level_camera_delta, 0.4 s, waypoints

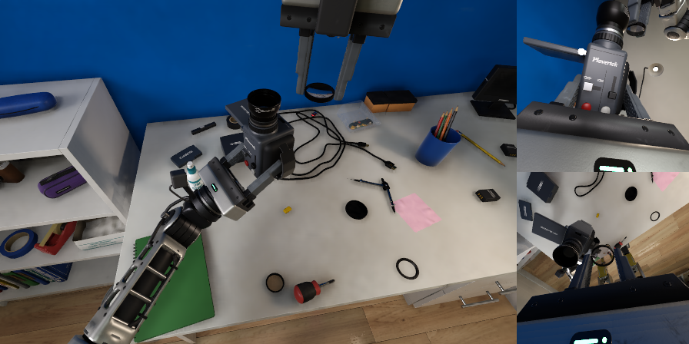R 82 176 296, 0 100 -1, 96 0 -28, 39. L 12 323 314, 75 -47 47, 53 1 -85, 68. Base. Head 3 50. Camera 557, 0 77 64, 100 0 0

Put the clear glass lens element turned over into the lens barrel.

R432499520501477500495 L500499500500500500490 B500500500
